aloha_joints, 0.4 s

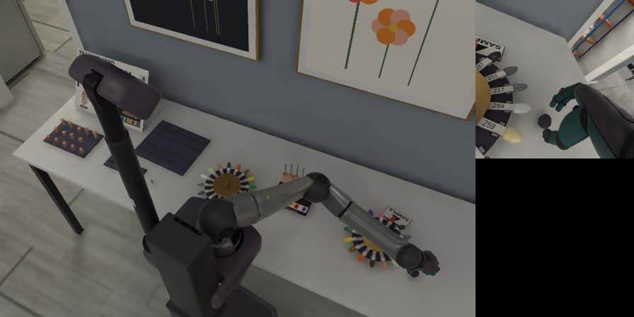R joints 28 103 -78 61 133 56 -72, 458 -548 56, 0 1 -100, 81 -58 0, 41, tips 15 19 124, 24 75 125, 6 75 125, -10 41 66, -22 39 59. Torso joints 813. Base. Camera -407 -444 1501, 50 38 -78, 57 -82 -4
[0.488, 1.806, -1.358, 1.058, 2.318, 0.979, -1.253, 0.43, 0.015, 0.019, 0.124, 0.024, 0.075, 0.125, 0.006, 0.075, 0.125, -0.010, 0.041, 0.066, -0.022, 0.039, 0.059, 0.813, 0.000, 0.000, 0.000]

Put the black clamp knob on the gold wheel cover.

[0.499, 1.830, -1.340, 1.030, 2.333, 0.949, -1.265, 0.43, 0.015, 0.018, 0.124, 0.023, 0.075, 0.126, 0.006, 0.075, 0.125, -0.010, 0.041, 0.066, -0.021, 0.039, 0.059, 0.813, 0.000, 0.000, 0.000]
